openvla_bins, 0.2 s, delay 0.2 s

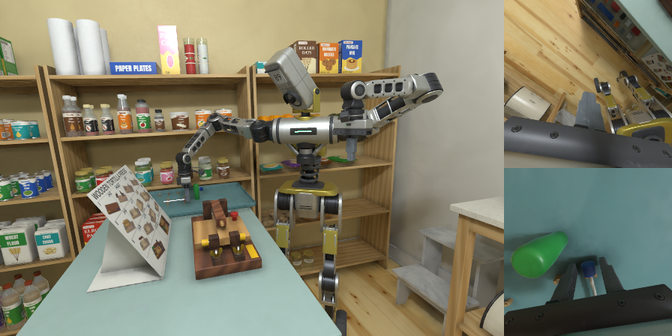R -335 156 1358, 5 98 20, 27 18 -94, 38. L 326 -36 857, 4 98 20, -66 -12 74, 0. Base. Camera 439, -4 -98 -20

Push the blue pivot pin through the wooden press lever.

128 128 128 128 127 127 87 128 128 128 128 128 128 0 128 128 128
